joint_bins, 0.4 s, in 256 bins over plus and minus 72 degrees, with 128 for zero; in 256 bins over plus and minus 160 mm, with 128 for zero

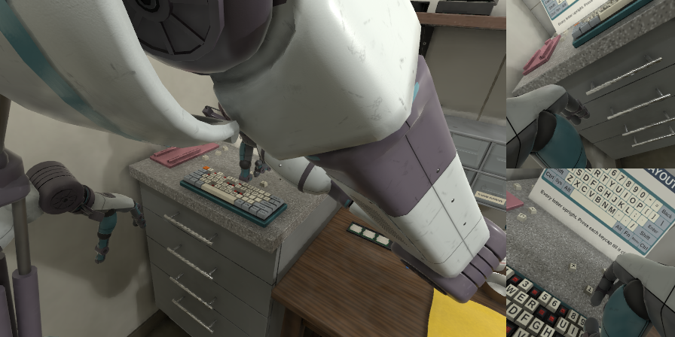R joints 43 37 -58 127 18 -103 76, 511 -83 927, -10 1 -99, 97 -23 -10, 9, tips 24 38 133, 26 79 136, 8 54 93. L joints -30 19 -9 137 -5 -60 22, 292 200 783, 2 2 -100, -100 1 -2, 119, tips 22 14 152, 30 -130 154, 6 -130 154. Torso joints 560. Base. Camera -162 -305 1332, 84 28 -47, 35 -93 7

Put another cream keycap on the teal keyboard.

138 125 125 110 132 154 104 18 128 128 128 128 128 128 128 128 128 128 128 128 128 128 128 128 255 128 128 128 128 128 128 128 128 128 128 128 128 128
